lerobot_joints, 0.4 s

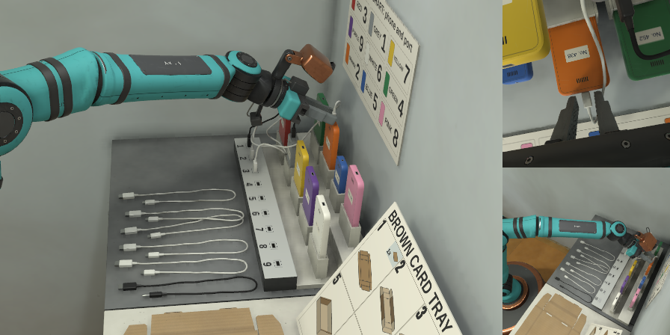R joints -3 16 91 -70 36 85, 975 -78 212, 74 -51 -44, 57 82 0, 24. Base. Camera -72 -940 976, 57 60 -56, 74 -67 3
{"j1.pos": -2.8, "j2.pos": 16.3, "j3.pos": 91.3, "j4.pos": -69.9, "j5.pos": 35.8, "j6.pos": 84.6, "grip.pos": 22, "forward.pos": 0.0, "left.pos": 0.0, "turn_left.pos": 0.0}

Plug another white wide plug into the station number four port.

{"j1.pos": -4.3, "j2.pos": 12.8, "j3.pos": 89.7, "j4.pos": -51.9, "j5.pos": 41.6, "j6.pos": 68.5, "grip.pos": 31, "forward.pos": 0.0, "left.pos": 0.0, "turn_left.pos": 0.0}
